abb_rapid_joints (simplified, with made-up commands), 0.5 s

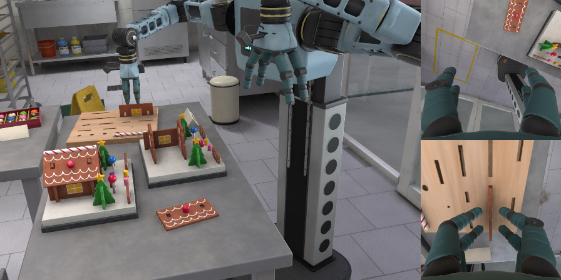R joints 79 96 -90 117 -94 79 -40, 360 -427 87, 0 0 -100, -46 -89 0, 27, tips 19 -22 131, 19 22 131, -19 22 131, -19 -22 131. L joints 107 80 -78 120 -72 113 -46, 358 327 301, 0 0 -100, 0 -100 0, 112, tips 19 66 131, 19 -66 131, -19 -66 131, -19 66 131. Torso joints 678. Base. Camera 916 945 563, -49 -77 -41, -83 56 -4
T_ROB_R: MoveAbsJ [78.7,95.6,-90.0,117.1,-94.2,79.5,-40.4], v10, fine, tool0;
T_ROB_R: g_MoveTo 27.0;
T_ROB_R: Set_thumb [18.7,-21.7,130.9];
T_ROB_R: Set_index [18.6,21.5,131.3];
T_ROB_R: Set_middle [-18.6,22.0,131.2];
T_ROB_R: Set_ring [-18.6,-21.6,131.2];
T_ROB_L: MoveAbsJ [106.9,80.0,-77.6,120.3,-71.8,113.2,-45.5], v10, fine, tool0;
T_ROB_L: g_MoveTo 111.7;
T_ROB_L: Set_thumb [18.6,66.1,131.0];
T_ROB_L: Set_index [18.6,-66.1,131.0];
T_ROB_L: Set_middle [-18.6,-66.1,131.0];
T_ROB_L: Set_ring [-18.6,66.1,131.0];
Set_torso [677.9];
Set_base [0.0,0.0,0.0];

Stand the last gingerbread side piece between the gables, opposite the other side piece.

T_ROB_R: MoveAbsJ [77.9,94.8,-90.7,116.5,-94.8,78.2,-39.7], v10, fine, tool0;
T_ROB_R: g_MoveTo 17.7;
T_ROB_R: Set_thumb [18.7,-16.7,130.9];
T_ROB_R: Set_index [18.6,16.5,131.3];
T_ROB_R: Set_middle [-18.6,17.0,131.2];
T_ROB_R: Set_ring [-18.6,-16.6,131.2];
Set_base [0.0,0.1,0.0];
